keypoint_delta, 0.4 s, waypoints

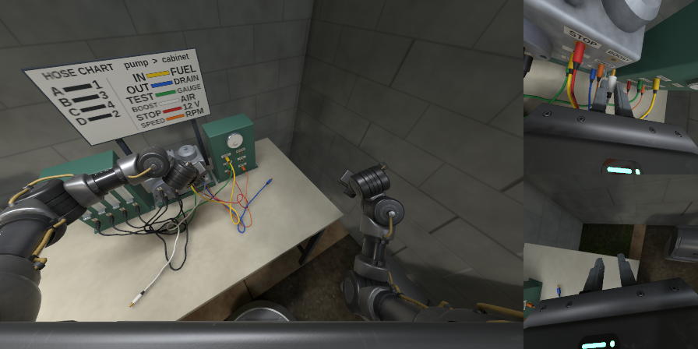R 338 531 418, 23 79 57, 77 21 -61, 25. L -256 558 500, 0 74 67, 80 -40 45, 14. Base. Head 0 48. Camera 718, 0 74 67, 100 0 0

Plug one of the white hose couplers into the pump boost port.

R500500500 L486501517489506494511495506 B500500500
